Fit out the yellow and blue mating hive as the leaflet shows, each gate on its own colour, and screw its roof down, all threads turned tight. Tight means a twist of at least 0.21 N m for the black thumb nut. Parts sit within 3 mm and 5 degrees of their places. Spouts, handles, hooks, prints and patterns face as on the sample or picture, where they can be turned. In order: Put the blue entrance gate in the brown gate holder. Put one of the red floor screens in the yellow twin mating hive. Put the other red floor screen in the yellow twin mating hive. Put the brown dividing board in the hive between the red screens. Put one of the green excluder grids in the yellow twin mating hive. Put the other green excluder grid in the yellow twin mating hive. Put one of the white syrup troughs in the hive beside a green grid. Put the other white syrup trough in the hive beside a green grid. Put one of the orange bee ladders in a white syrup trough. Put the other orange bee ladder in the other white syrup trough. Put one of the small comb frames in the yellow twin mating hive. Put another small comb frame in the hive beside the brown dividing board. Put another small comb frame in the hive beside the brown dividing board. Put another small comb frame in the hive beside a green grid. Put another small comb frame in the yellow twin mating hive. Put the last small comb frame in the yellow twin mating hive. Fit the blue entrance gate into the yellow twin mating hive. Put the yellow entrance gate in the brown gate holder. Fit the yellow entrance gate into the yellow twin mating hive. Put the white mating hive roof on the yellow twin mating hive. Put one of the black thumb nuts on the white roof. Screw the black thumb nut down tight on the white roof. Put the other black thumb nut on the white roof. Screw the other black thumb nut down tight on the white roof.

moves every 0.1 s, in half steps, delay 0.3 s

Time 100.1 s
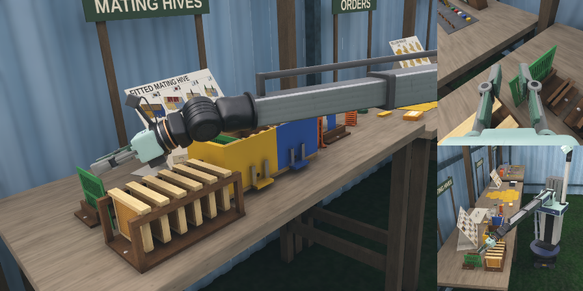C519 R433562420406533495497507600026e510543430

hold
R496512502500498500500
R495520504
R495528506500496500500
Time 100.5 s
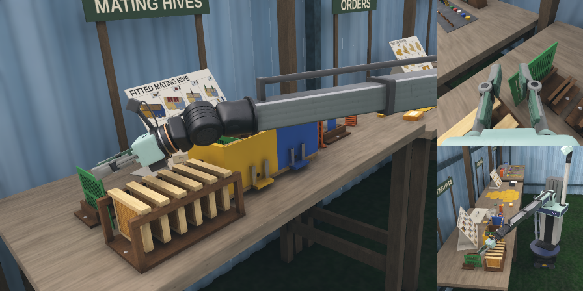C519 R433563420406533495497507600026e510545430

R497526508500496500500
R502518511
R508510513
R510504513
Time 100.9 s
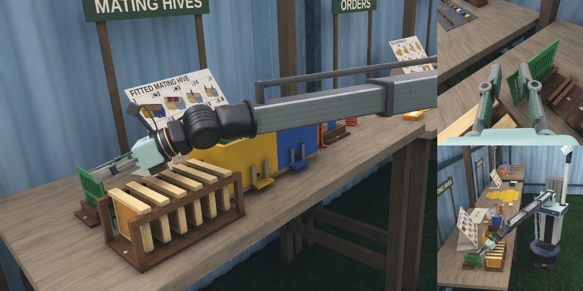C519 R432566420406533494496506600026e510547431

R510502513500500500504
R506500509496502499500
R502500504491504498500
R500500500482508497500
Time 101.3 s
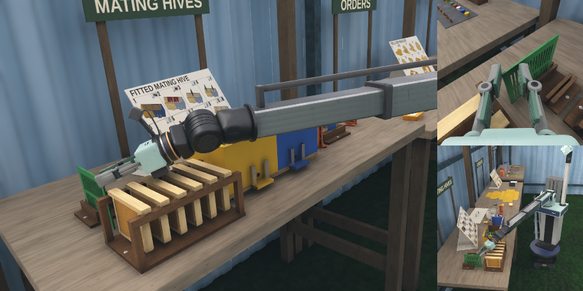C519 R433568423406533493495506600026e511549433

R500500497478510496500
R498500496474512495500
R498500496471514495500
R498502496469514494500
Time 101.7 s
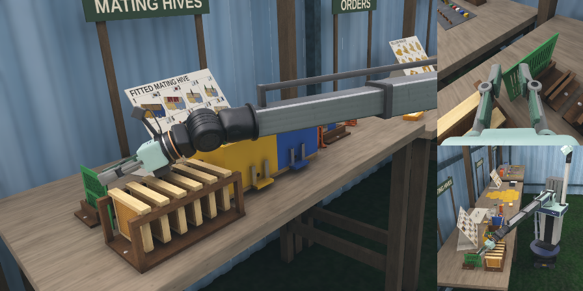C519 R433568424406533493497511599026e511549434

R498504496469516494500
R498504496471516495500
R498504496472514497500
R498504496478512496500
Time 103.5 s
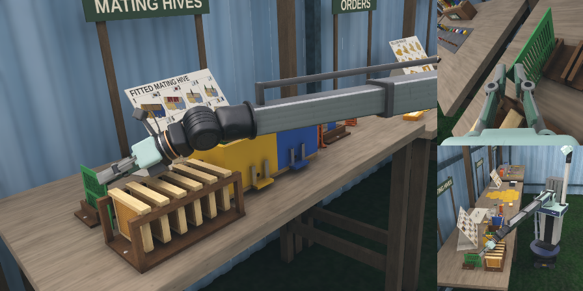C519 R433569422407538498516545588012e510547430

R500486490499500502500
R501482488498500503500
R501482488
R501484488499500504500
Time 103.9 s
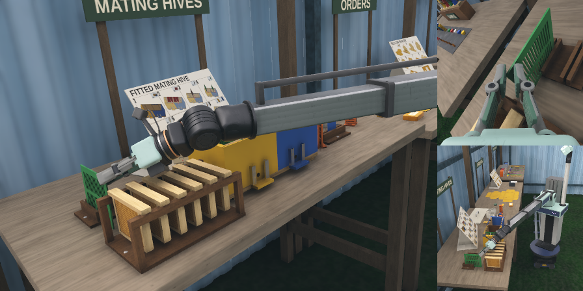C519 R433569422408538499518543588011e510547429

hold
hold
hold
hold
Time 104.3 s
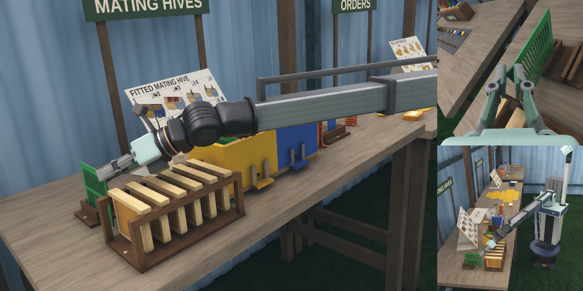C519 R434566421408539501519543588011e510544428

R500492493498500503500
R502488491499502504500
R503484490502504504500
R503484490502504504500
R503484490502504504500
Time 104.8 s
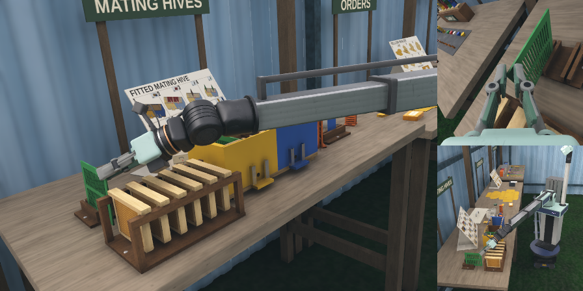C519 R434565421408539502520542588011e511544427

R504482491502504504500
R505480494504504505500
R505478496504506505500
R506480499503506502500
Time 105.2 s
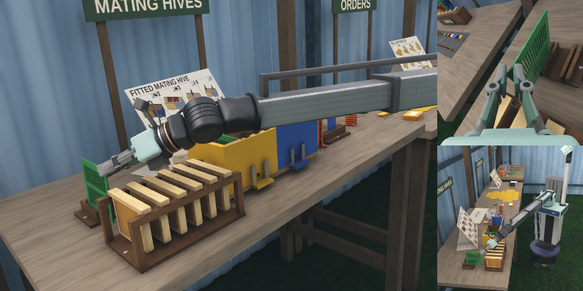C519 R435563420408538507523540589009e511542424

R506480505504506501500
R505486504503504500500
hold
R500498500
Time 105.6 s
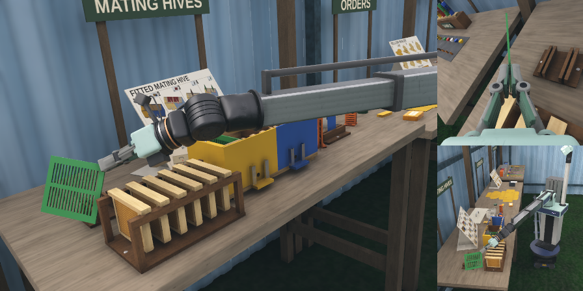C519 R436560420408537511526539589002e512540421

hold
hold
R500494500
R500482500e503482500
R500464500e503464500
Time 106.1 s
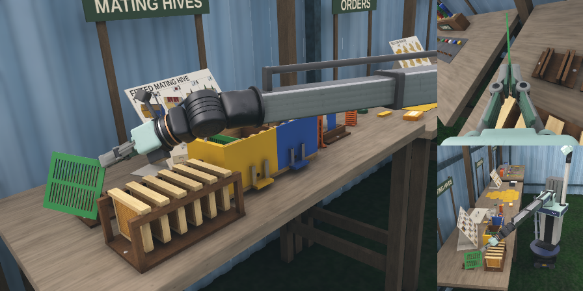C519 R436558420408537512527538589002e513538421

R500446500e503446500
R501434498e501436498
R500440500e500442500
R500452500e501452498
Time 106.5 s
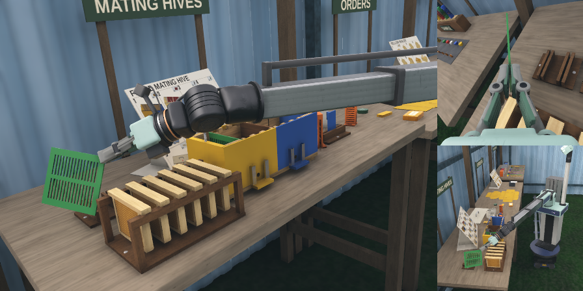C519 R436555420408537512527538589002e513536421

R500456500e501456498
R500464500e503462500
hold
R500492500
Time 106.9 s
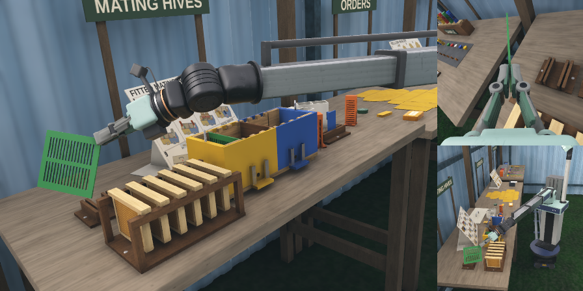C519 R436545420408537512527538589002e513526421

R500500500
hold
hold
hold
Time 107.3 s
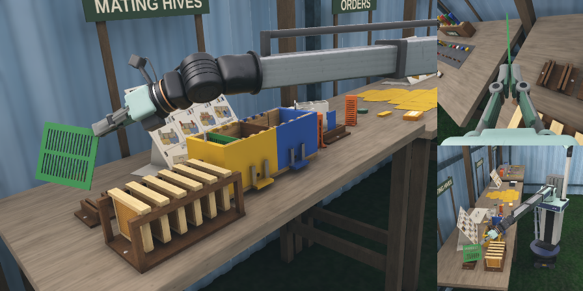C519 R436542420408537512527538589002e513521421

R503498500
R513494500501504498500
R527488501502506494500
R547482501504512491500
R562478502505514486500
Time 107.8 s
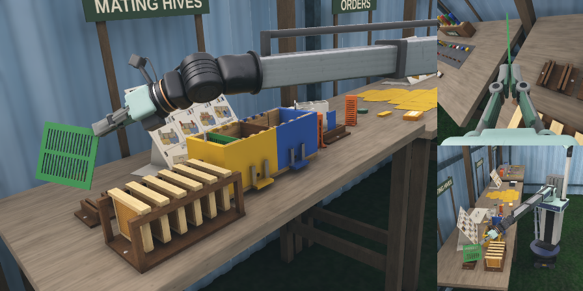C519 R437541420408537513527538589002e513521420

R576478502506518485500
R586482502509522482500
R590488503510524483500
R594490501510524483500
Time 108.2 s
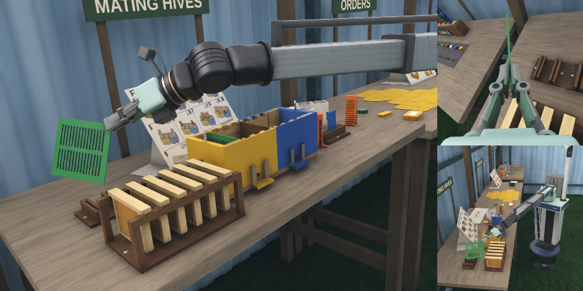C519 R444539420411541519534534587002e518517418

R594490501510524483500
R596492503510524483500
R596496503512526484500
R596500503514526485500
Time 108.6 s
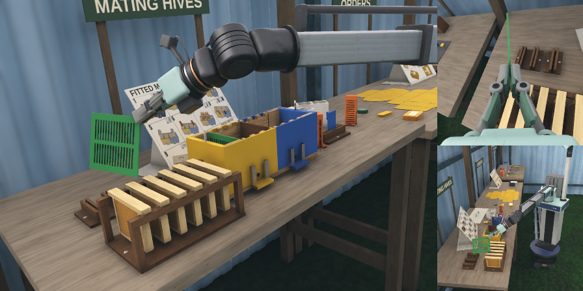C519 R461536421420549534550524583002e530510410

R596504503514526485500
R594506501514526485500
R594508501515526486500
R592508502514524488500
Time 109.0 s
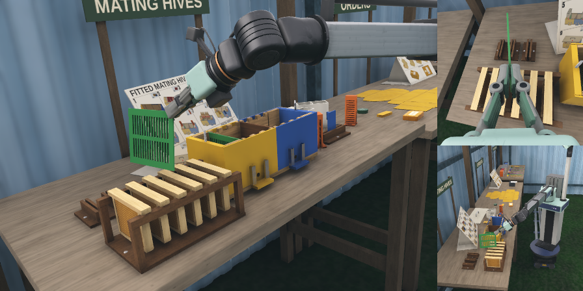C519 R475536421429553547562515577002e537508405

R579508502513520490500
R559506502510516493500
R534504501
hold
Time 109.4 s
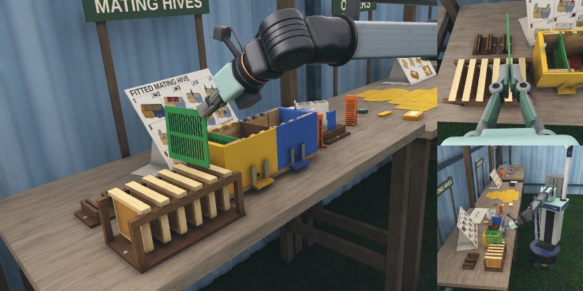C519 R493537421442553562574503567002e548509397

hold
hold
hold
R500508500
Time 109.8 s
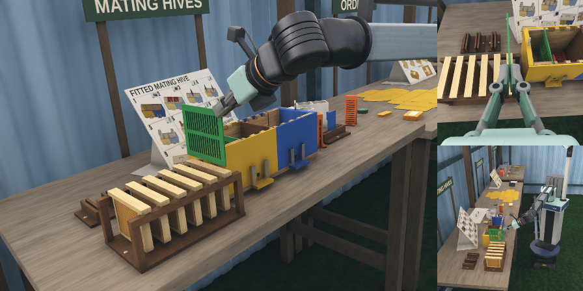C519 R497538421446552566577499564002e550510396

R500514500498500499500
R498518499
R498516499498498499510
R500510500500498500508
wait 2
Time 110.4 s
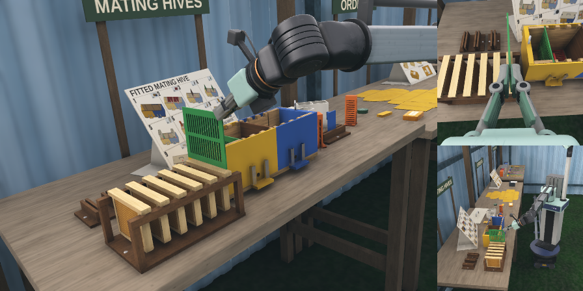C519 R497540421446553565577499564002e550512396

R499500502
R491500508
R483500520
R471500531500498500500
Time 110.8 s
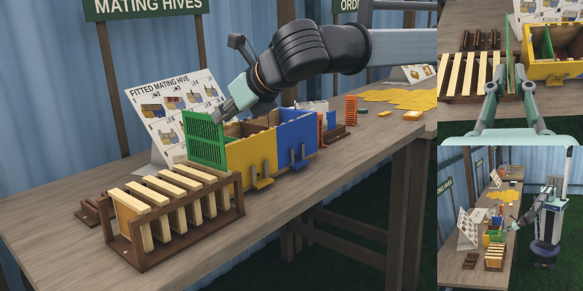C519 R497541421445553565576499565014e550513396

R467500537
R467500537500496503500
R472500534
R480500523
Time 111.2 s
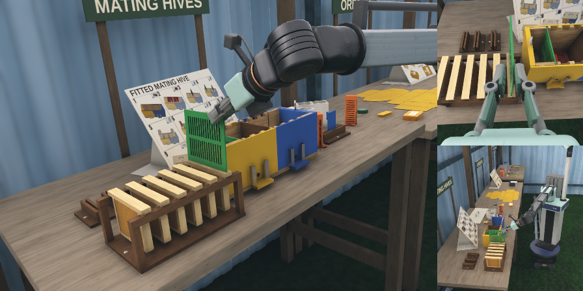C519 R495541424445553565576499565014e548513398

hold
hold
R500500500500500500486
hold
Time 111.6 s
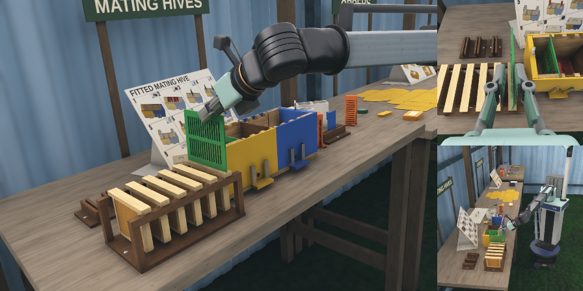C519 R490541430443552564575500566014e544513404

hold
hold
hold
hold
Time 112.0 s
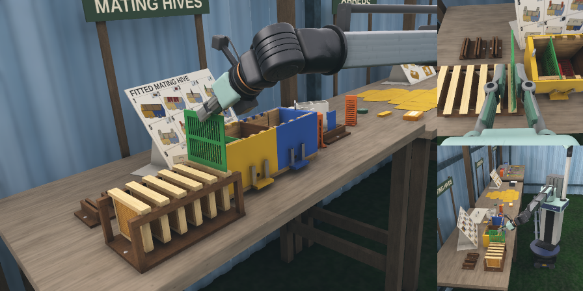C519 R489541430443552564575500566004e544513404

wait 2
R503482502
R505462506
R514432515
R524414528
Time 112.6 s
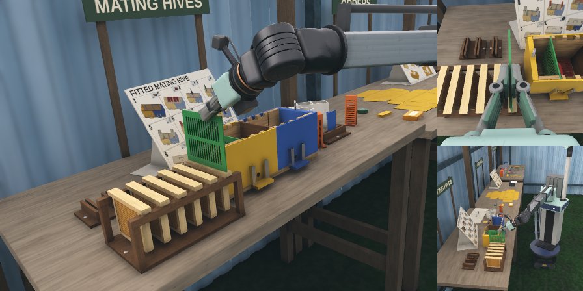C519 R489541430443552564575500566002e544513404

R544414551
R562424574
R576456595
R583482606
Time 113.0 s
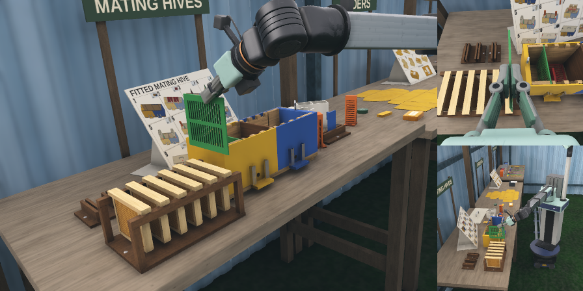C519 R492530433444552564575500566002e546505406

R585504612
R589512615
R589514615
R589516615
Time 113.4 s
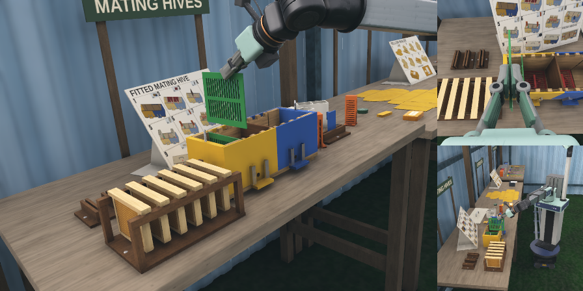C519 R504523448443552564575500566002e557497419

R589516615
R589516615
R589516615
R589516615
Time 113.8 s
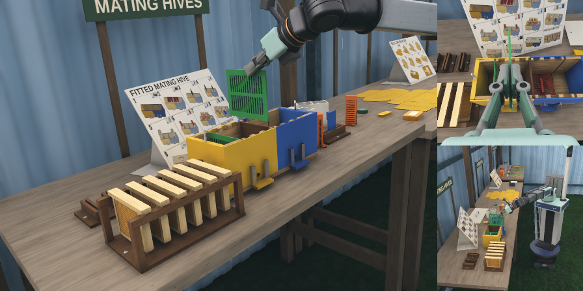C519 R519525468443552564575500566002e573499437

R585516612
R582514607500502497500
R568512586
R550508563
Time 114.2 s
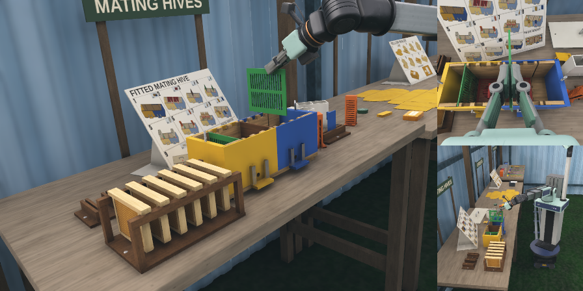C519 R533528487443552564575500566002e588502455

R529506535500500500500
hold
hold
hold
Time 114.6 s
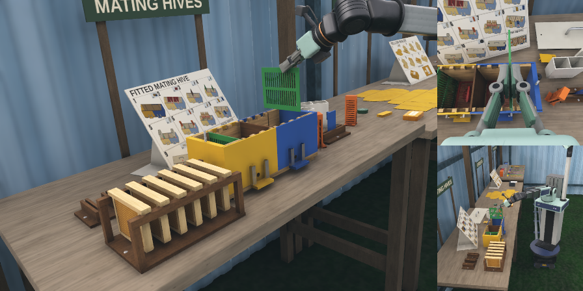C519 R545530502444553564575500566002e601504469

hold
R497510500
R497520500502500501500
R497526500
R500526500
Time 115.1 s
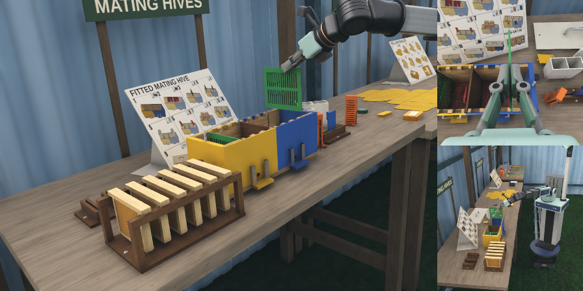C519 R545530502444553564575500566002e601504470

R500530500
R500538500
R500554500
R500566500
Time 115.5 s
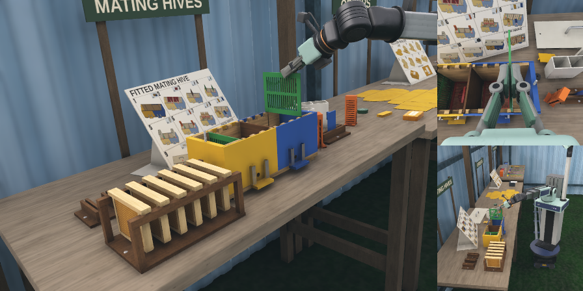C519 R545534502444552564575500566002e601508470

R500576500
R500580500
R500582500
R500580500
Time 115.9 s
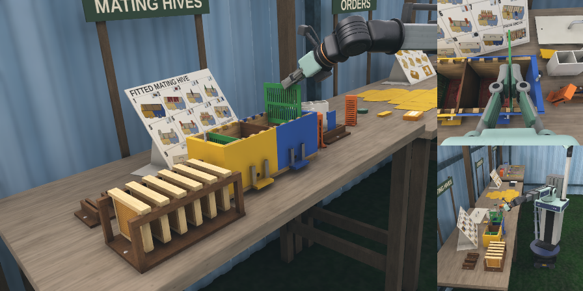C519 R545545502444552564575500566002e601517470

R500574500
R500562500
R500546500
R500530500
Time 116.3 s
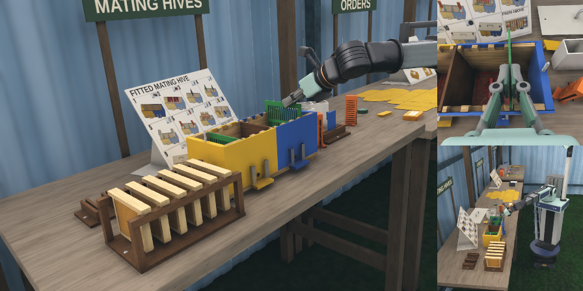C519 R545558502444552564575500566002e602529470

R500516500
hold
hold
hold
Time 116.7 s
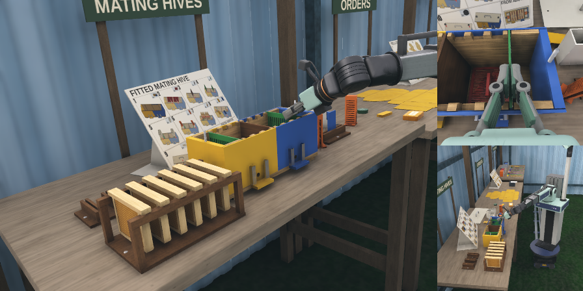C519 R545564502444552564575500566002e602533470

R501502498500500500516
hold
hold
R500500500
R499490502
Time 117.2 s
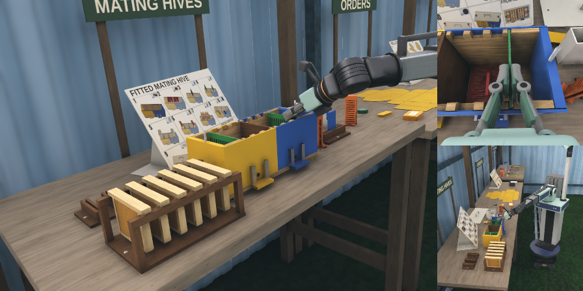C519 R545565502444552564575500566010e601534470

R499474502
R501452506497500498500
R505430514494500495500
R509424527489500492512
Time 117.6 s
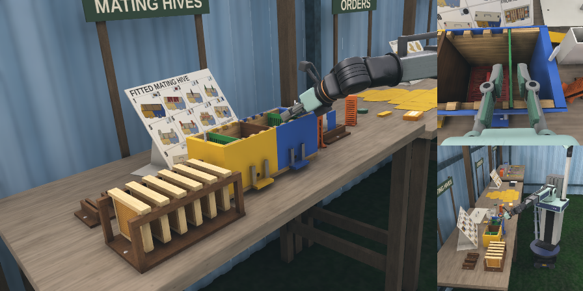C519 R545564502444552564575500566022e602534470

R515436544484500485500
R520458560476500479500
R524478574469500474500
R528492582466500472500
